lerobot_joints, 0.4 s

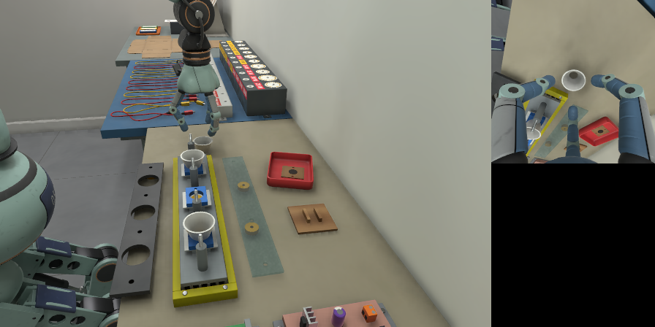R joints 7 16 117 2 36 10, 398 -52 74, 1 -1 -100, 95 -30 1, 64, tips 0 -40 146, 35 20 147, -35 20 147. Torso joints 197. Base. Camera 142 -744 414, 41 75 -52, 88 -47 1
{"j1.pos": 6.9, "j2.pos": 15.9, "j3.pos": 117.1, "j4.pos": 1.7, "j5.pos": 36.3, "j6.pos": 9.6, "grip.pos": 45, "thumb_x.pos": 0.0, "thumb_y.pos": -39.9, "thumb_z.pos": 146.4, "index_x.pos": 34.9, "index_y.pos": 19.8, "index_z.pos": 146.6, "middle_x.pos": -34.9, "middle_y.pos": 19.9, "middle_z.pos": 146.7, "t1.pos": 197.4, "forward.pos": 0.0, "left.pos": 0.0, "turn_left.pos": 0.0}

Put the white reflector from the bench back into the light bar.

{"j1.pos": 6.9, "j2.pos": 17.9, "j3.pos": 117.6, "j4.pos": 2.2, "j5.pos": 33.5, "j6.pos": 9.0, "grip.pos": 45, "thumb_x.pos": 0.0, "thumb_y.pos": -39.2, "thumb_z.pos": 146.5, "index_x.pos": 35.0, "index_y.pos": 19.5, "index_z.pos": 146.4, "middle_x.pos": -35.4, "middle_y.pos": 19.4, "middle_z.pos": 146.7, "t1.pos": 197.4, "forward.pos": -0.1, "left.pos": 0.1, "turn_left.pos": 0.0}
